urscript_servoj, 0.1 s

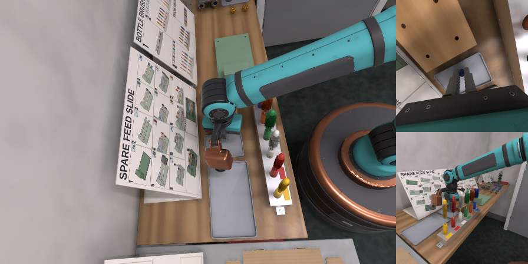R joints 17 4 109 0 67 -77, 650 -174 29, 0 0 -100, -87 50 0, 12. Camera 709 144 731, 3 -46 -89, -94 29 -18
servoj([0.2888, 0.0746, 1.8999, 0.0051, 1.1622, -1.3435])
rq_move(227)

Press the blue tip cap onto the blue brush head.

servoj([0.2927, 0.0552, 1.8617, 0.0047, 1.2210, -1.3469])
rq_move(255)
